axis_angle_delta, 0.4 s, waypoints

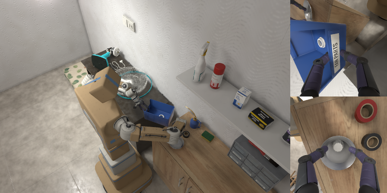R 432 -307 60, 6 20 -98, 96 -26 0, 55, tips 0 -37 146, 0 35 147. L 391 41 108, 32 -57 -76, -38 65 -65, 0, tips 0 10 145, 0 -6 146. Camera -274 -991 1714, 35 56 -75, 81 -58 -5

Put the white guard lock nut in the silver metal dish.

right position: 0.8 6.6 14.7; rotation: 0.01 0.09 1.00 4.2; gripper: 5.8; thumb: 0.0 -0.1 0.0; index: 0.0 0.2 0.0
left position: 0.0 0.0 0.1; rotation: -0.88 -0.47 0.01 0.8; thumb: 0.0 -2.4 -1.2; index: 0.0 3.9 -3.1
